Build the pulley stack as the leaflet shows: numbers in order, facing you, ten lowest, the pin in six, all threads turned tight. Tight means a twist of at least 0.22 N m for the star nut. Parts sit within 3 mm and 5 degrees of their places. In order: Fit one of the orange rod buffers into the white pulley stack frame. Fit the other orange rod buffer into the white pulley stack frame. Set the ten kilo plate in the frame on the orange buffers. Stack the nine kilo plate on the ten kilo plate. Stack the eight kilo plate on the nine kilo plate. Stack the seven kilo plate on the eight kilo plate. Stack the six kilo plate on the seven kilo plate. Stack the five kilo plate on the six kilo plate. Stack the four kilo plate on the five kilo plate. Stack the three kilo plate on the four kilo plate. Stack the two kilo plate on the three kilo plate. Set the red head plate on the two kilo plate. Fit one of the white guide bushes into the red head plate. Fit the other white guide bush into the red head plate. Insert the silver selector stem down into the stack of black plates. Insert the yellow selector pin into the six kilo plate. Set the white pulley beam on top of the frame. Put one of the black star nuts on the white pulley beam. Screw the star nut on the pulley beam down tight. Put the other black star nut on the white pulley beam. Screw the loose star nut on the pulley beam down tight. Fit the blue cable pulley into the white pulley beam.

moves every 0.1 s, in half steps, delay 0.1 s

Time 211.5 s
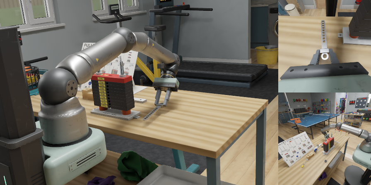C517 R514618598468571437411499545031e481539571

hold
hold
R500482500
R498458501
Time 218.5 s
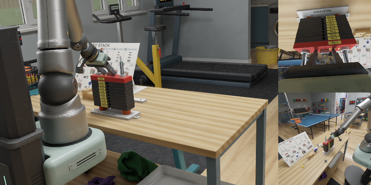C517 R460578605541573555419501559047e435467511

R469464469489510510500
R464476473481516516500
R460492478475522521500
R460500482474524524500
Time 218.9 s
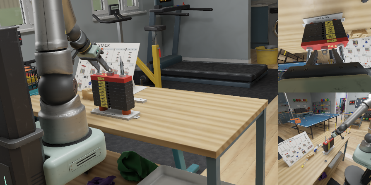C517 R454572599540580546424500565047e434466504

R462500486475524526500
R468496489480520523500
R474492493487512515500
R483492493493506508500
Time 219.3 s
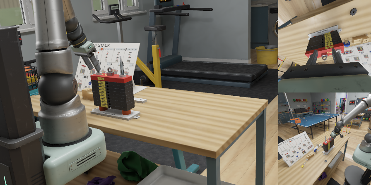C517 R446571596530592525436500577047e434466507

hold
hold
hold
R500496500
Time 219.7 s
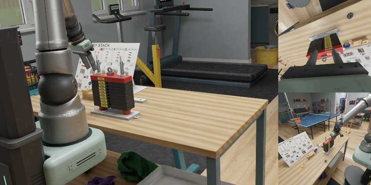C517 R444570595527594521438501579047e434466507

R500482500e497482499
R500466500e498464501
R500454500e499456498
R500450500e500458496
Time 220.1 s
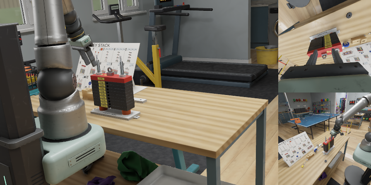C517 R444563595527594521438501579047e434460506

R500454500e501460497
R501460502e500460500
R501460502e500460500
R498460501e500460500
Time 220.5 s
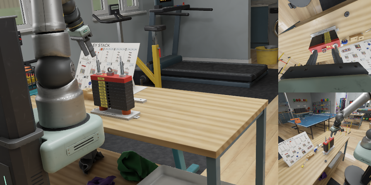C517 R444555595527594521438501579047e434453506

R500468500e500460504
R500482500e499468507
hold
hold
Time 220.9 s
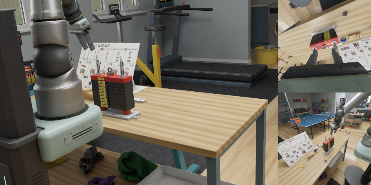C517 R444549595527594521438500579047e434445507

hold
hold
hold
B500502500
B500508500
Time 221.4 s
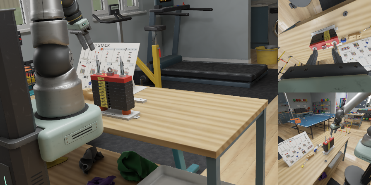C517 R444549595527594521438500579047e434445507

R500500500 B500516500
B499524500
B499532500
B500540499
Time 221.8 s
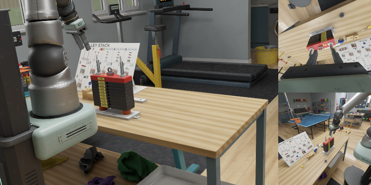C517 R438549600527594521438500579047e428445511

B499547499
B498553500
B499557500
B499562499
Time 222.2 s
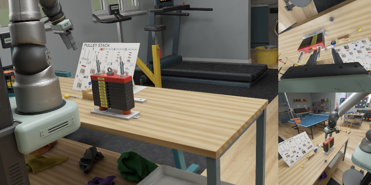C517 R418549614527594521438500579047e407445526

B498565499
B499568500
B499569500
B498570499
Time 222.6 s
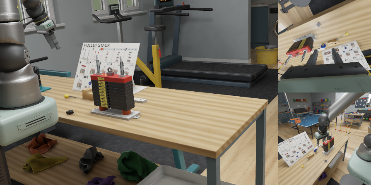C517 R397549630527594521438500579047e390445539

B498569499
B498567500
B499564500
B499561499
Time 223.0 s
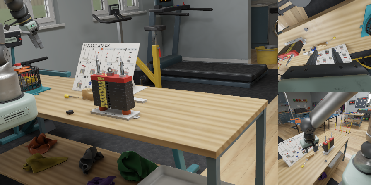C517 R370549650527594521439501579047e359445562

B498557499
B499552500
B499545500
B499538500
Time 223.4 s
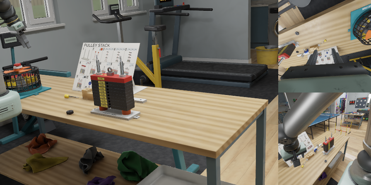C517 R352549664528594521439501579047e341445575

B499531500
B499523500
B500515499
B500507500
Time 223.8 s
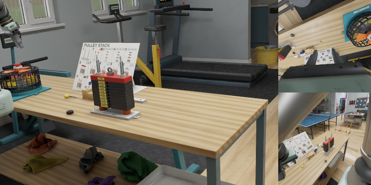C517 R343549669528594521439501579047e333445581

hold
hold
hold
hold
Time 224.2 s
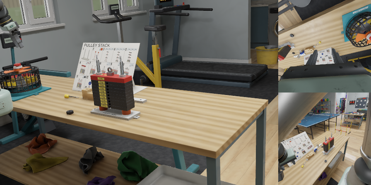C517 R343549670527594521439501579047e332445582

hold
hold
R513508504500504500494
R529516512500512500500
R547532519501524497500
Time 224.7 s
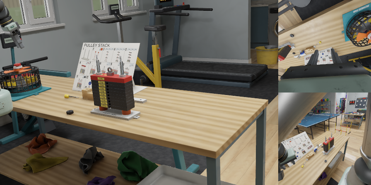C517 R346551671528594519442501582041e332445584

R559546524503536496500
R569562526503542496500
R575574529503544496500
R576580527503542496500
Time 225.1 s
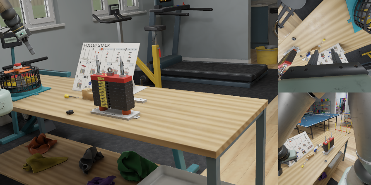C517 R358561676535593512465501594041e334449596

R572582527502540495500
R568584524500538496500
R564588526501536497500
R561590523503536496500
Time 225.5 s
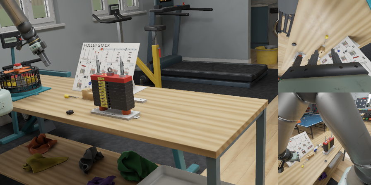C517 R374580682539592501495501600041e336459617

R552594519502536495500
R544594516500530496500
R536590513501522497500
R522576509502512499500
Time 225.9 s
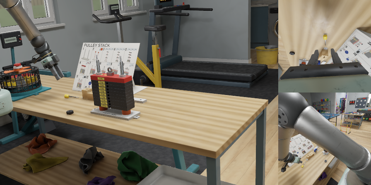C517 R385601686541591491519500598041e339475636

R513560504500504500500
R506540504
R503526501
hold
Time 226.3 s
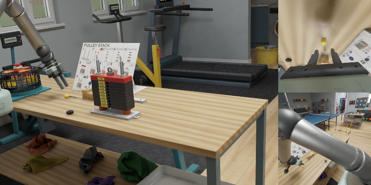C517 R388612687541591490523500597041e341486644

hold
R498500501
hold
hold
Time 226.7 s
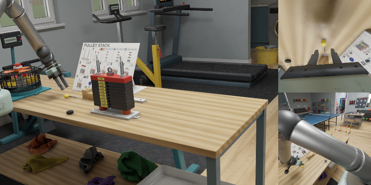C517 R387613687541591490523500597041e341487645

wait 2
R501516497
R500534496
R501546497
R501548497
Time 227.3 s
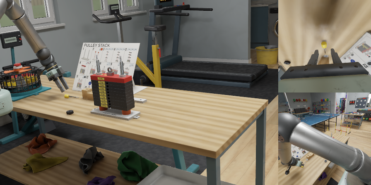C517 R387617686541591490523500597041e340489646

R500538500e503528514
R500526500e503518510
R500514500e501510506
Re498502501
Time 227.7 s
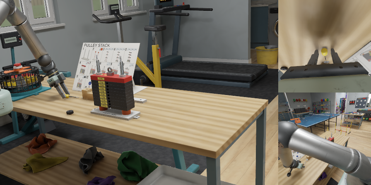C517 R388626686541591490523500597041e341496650

hold
hold
R500500500500500500460
R500500500500500500460
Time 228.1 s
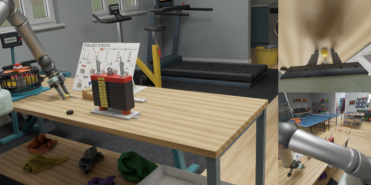C517 R388626686541591490523500597041e340496650

R500500500500500500460
hold
R500496500
R500482500
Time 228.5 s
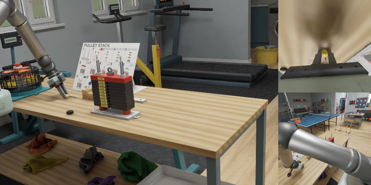C517 R388626686541591490523500597020e340496650

R500468500
R500464500
R502468499
R501480497
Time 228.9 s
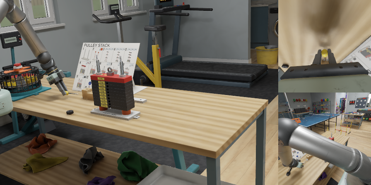C517 R387620686541591490523500597020e340492648

hold
hold
hold
R500482500
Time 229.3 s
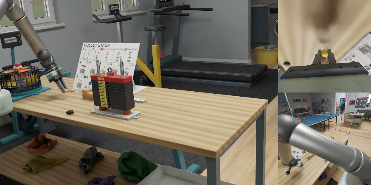C517 R388618686541591490523500597020e340490646

R501462497
R504438485502500504500
R506422468502500508500e529426441
R513418442503498514500
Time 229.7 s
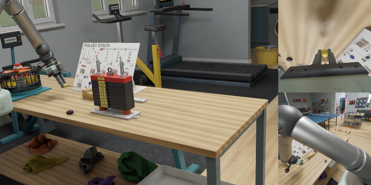C517 R388605683538592491523500597020e343479638

R519426421504496521500
R522442406504486525500
R526460395503474528500
R528476392502466526500
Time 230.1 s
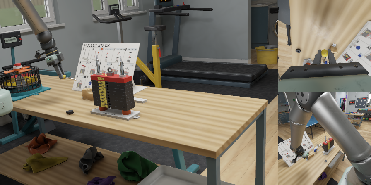C517 R392593666525597496515500599020e352465623

R531486388501462524500
R532494385498462523500
R533500387497462521500
R535506386496462518500
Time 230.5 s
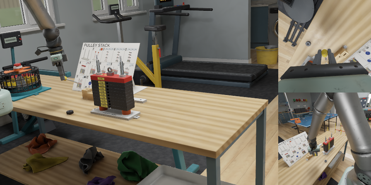C517 R399590641508600501487500599020e366457600

R539510386495464516500
R542516387496464513500
R542518387496462509500e545510433
R545520390497462504500
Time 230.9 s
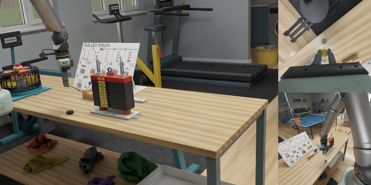C517 R407593617496600499460500592020e377457584

R551524392498462501500
R557526395505458493500
R561526402513458485500
R561524416523462475500
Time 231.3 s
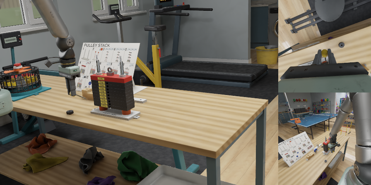C517 R419598594499600500434499575020e385459569

R562522436531468469500
R564520454537480466500
R569516472541490466500
R567508495537496470500
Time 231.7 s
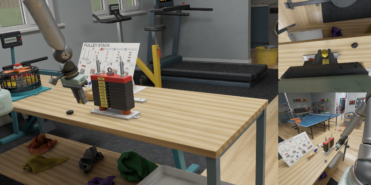C517 R435604581522593530420500560020e390469536

R561504514529500478500
R544502525518502487500
R526502521
R512500514502500499500
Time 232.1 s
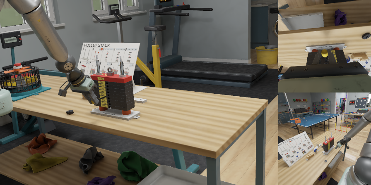C517 R445604584532585542420500560020e393477525

hold
hold
hold
hold
R502500504
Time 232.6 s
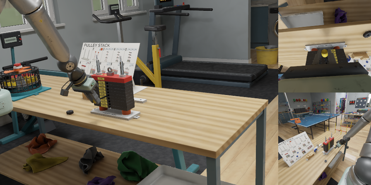C517 R445604585532585543420500560020e394478525

R505500506
R506500508
R506500508
R507500510
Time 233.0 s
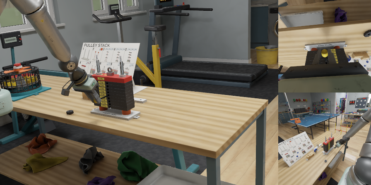C517 R446604586531585543420500560020e394478526

R507500510
R507500510
R507500510
R507500510
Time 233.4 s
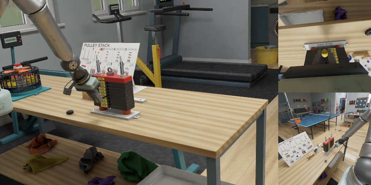C517 R447604588531585543420500560020e396478528

R506500508
R506500508
R507500510
R507500510
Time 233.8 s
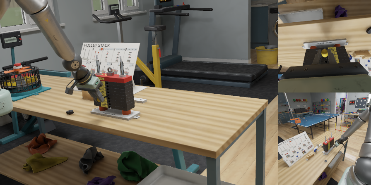C517 R449604590531585543420500560020e397478530

R506500508
R506500508
R506500508
R507500510
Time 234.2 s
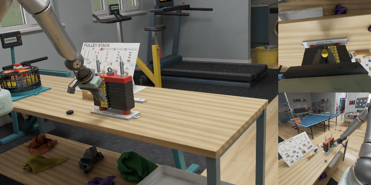C517 R450604592531585543420500560020e398478532

R507498510
R507498510
R506498508
R506500508
